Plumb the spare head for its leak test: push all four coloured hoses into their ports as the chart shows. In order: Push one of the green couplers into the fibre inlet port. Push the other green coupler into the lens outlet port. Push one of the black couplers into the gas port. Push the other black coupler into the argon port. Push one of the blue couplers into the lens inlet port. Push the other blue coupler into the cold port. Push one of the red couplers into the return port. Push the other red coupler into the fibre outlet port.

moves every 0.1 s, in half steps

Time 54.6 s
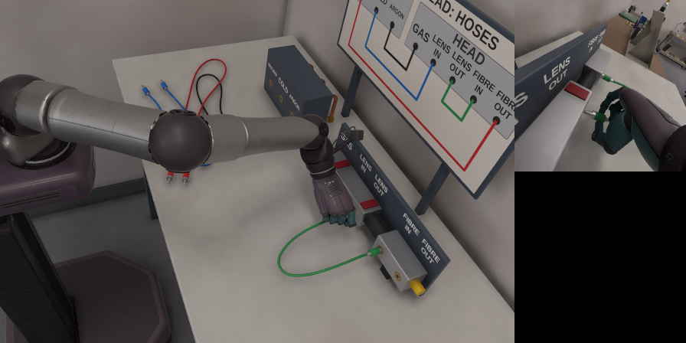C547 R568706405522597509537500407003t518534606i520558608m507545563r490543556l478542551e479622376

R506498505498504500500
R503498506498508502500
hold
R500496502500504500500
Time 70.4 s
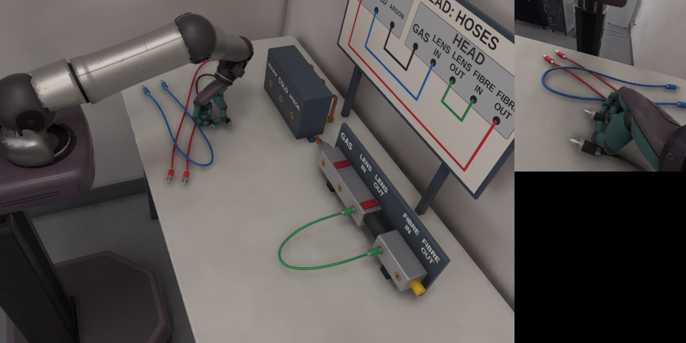C547 R485718492517591462403508475004t517533606i519559606m507544573r490540565l479540559e477622453

R500504498500500500500t502514493i503487494m500500497l501500497
R500502498t502514494m500500497r500500497
Ri498488494m500500497r500500497l501501498
Rm500500497l500500498
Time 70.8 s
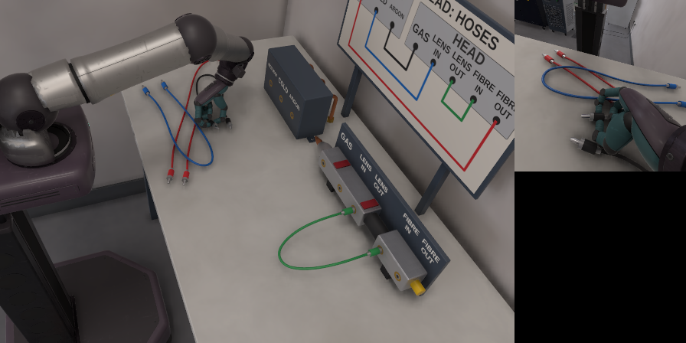C547 R485718492517591462403508475001t517534605i528557607m507544569r490540562l479540556e477623453

Rt502514493m500500497r500500497l500500498
hold
Ri493489494m500500497r500501497l500501498
R498496498
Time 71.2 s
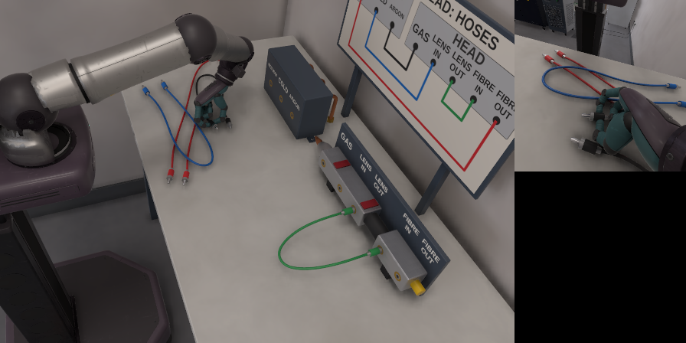C547 R485718492517591462403508475001t517535605i524558607m507544565r490541559l479541553e477623453

R498490498
R498482496i498485492m500501498r500501498l500501498
R499470494t502511494i499487493
R499470492t502507497i499491496m500501498
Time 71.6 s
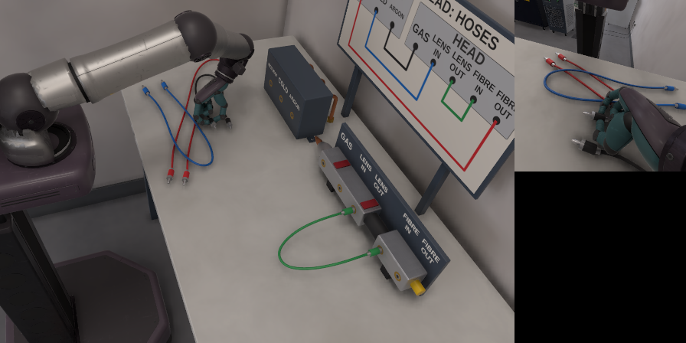C547 R485715492517591462403508475002t517535606i519559608m507545563r490542557l478542551e477621452

Rt502506497i499492496r499501499
R500492496
hold
Rt501507497
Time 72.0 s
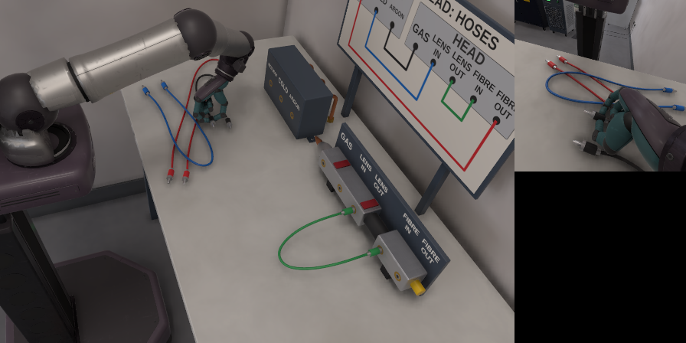C547 R485713492517591462403508475003t517534606i518559608m507545562r490543556l478542551e477619451

hold
Rm500500501
R498480498500496500500t501508496i502491495
R498456498496492498500t501509496
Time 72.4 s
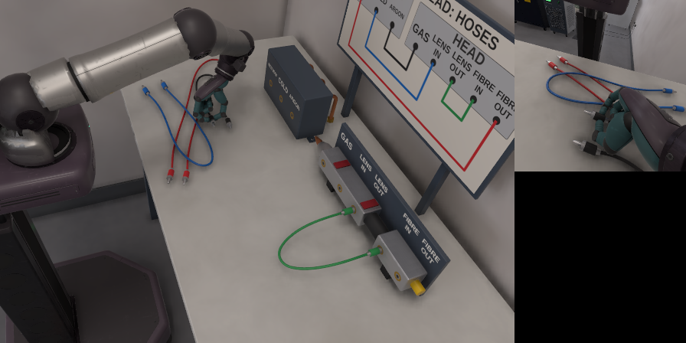C547 R485712492518591462404508474004t517534606i518559608m507545563r490543556l478542551e476619451

R508436483488492497500
R520432462476494495500
R535446438466500496500
R545468423460506495500t501510495i502489494
